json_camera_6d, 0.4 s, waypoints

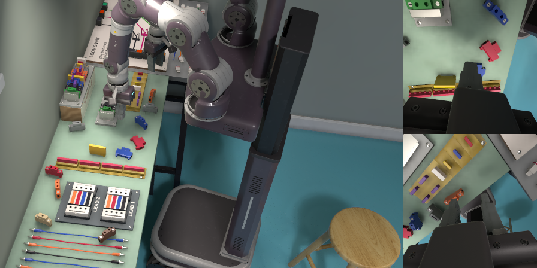R -177 -265 1973, -11 69 72, 59 -54 61, 37. L -277 -66 1774, -4 73 69, 96 21 -17, 0. Base. Camera 1378, 11 -69 -72
{"right": {"position": [-0.177, -0.265, 1.973], "rotation": [-0.803, -0.488, 0.343, 0.586, -0.537, 0.606], "gripper": 0.037}, "left": {"position": [-0.277, -0.066, 1.774], "rotation": [0.271, -0.655, 0.705, 0.962, 0.213, -0.172], "gripper": 0.000}, "base": [0.000, 0.000, 0.000]}

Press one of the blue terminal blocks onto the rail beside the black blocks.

{"right": {"position": [-0.177, -0.265, 1.973], "rotation": [-0.802, -0.488, 0.343, 0.586, -0.537, 0.606], "gripper": 0.037}, "left": {"position": [-0.229, -0.041, 1.771], "rotation": [0.229, -0.570, 0.789, 0.963, 0.013, -0.271], "gripper": 0.040}, "base": [0.000, 0.000, 0.000]}
